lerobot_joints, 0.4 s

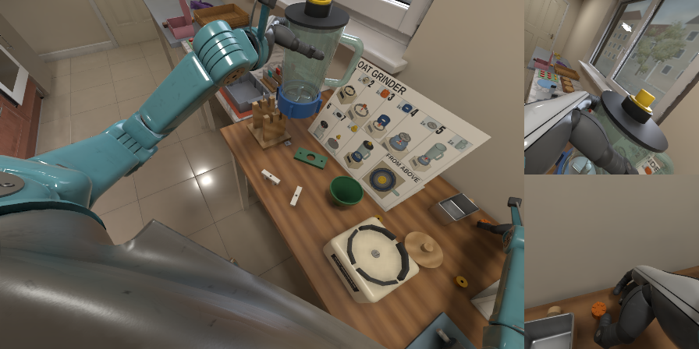R joints 27 18 8 71 -12 -53 84, 596 -486 31, 54 12 -83, 21 -98 0, 25, tips 16 19 106, 17 74 107, 6 44 74. L joints 48 37 -31 123 16 -67 119, 591 156 401, 63 -73 -28, -76 -65 0, 96, tips 14 14 122, 20 -110 121, 2 -109 125. Torso joints 329. Base. Camera 125 32 593, 50 25 -83, 45 -90 0
{"right_j1.pos": 26.5, "right_j2.pos": 18.3, "right_j3.pos": 8.1, "right_j4.pos": 71.3, "right_j5.pos": -12.2, "right_j6.pos": -52.6, "right_j7.pos": 84.3, "right_grip.pos": 26, "right_thumb_x.pos": 16.5, "right_thumb_y.pos": 19.0, "right_thumb_z.pos": 106.4, "right_index_x.pos": 16.7, "right_index_y.pos": 74.5, "right_index_z.pos": 107.5, "right_middle_x.pos": 6.1, "right_middle_y.pos": 43.9, "right_middle_z.pos": 73.9, "left_j1.pos": 48.0, "left_j2.pos": 37.0, "left_j3.pos": -30.7, "left_j4.pos": 123.1, "left_j5.pos": 15.9, "left_j6.pos": -67.0, "left_j7.pos": 118.9, "left_grip.pos": 100, "left_thumb_x.pos": 13.9, "left_thumb_y.pos": 13.7, "left_thumb_z.pos": 122.0, "left_index_x.pos": 19.6, "left_index_y.pos": -110.3, "left_index_z.pos": 120.8, "left_middle_x.pos": 2.2, "left_middle_y.pos": -109.2, "left_middle_z.pos": 124.8, "t1.pos": 329.3, "forward.pos": 0.0, "left.pos": 0.0, "turn_left.pos": 0.0}

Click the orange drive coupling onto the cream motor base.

{"right_j1.pos": 31.8, "right_j2.pos": 16.8, "right_j3.pos": 6.9, "right_j4.pos": 59.8, "right_j5.pos": -16.6, "right_j6.pos": -46.3, "right_j7.pos": 87.3, "right_grip.pos": 27, "right_thumb_x.pos": 17.0, "right_thumb_y.pos": 18.9, "right_thumb_z.pos": 106.2, "right_index_x.pos": 16.4, "right_index_y.pos": 75.1, "right_index_z.pos": 107.3, "right_middle_x.pos": 6.2, "right_middle_y.pos": 43.8, "right_middle_z.pos": 73.2, "left_j1.pos": 48.1, "left_j2.pos": 37.0, "left_j3.pos": -30.5, "left_j4.pos": 123.4, "left_j5.pos": 16.0, "left_j6.pos": -67.1, "left_j7.pos": 119.0, "left_grip.pos": 97, "left_thumb_x.pos": 16.9, "left_thumb_y.pos": -14.4, "left_thumb_z.pos": 124.9, "left_index_x.pos": 19.7, "left_index_y.pos": -76.3, "left_index_z.pos": 125.7, "left_middle_x.pos": 4.6, "left_middle_y.pos": -83.1, "left_middle_z.pos": 126.7, "t1.pos": 329.6, "forward.pos": -0.1, "left.pos": 0.0, "turn_left.pos": 0.0}
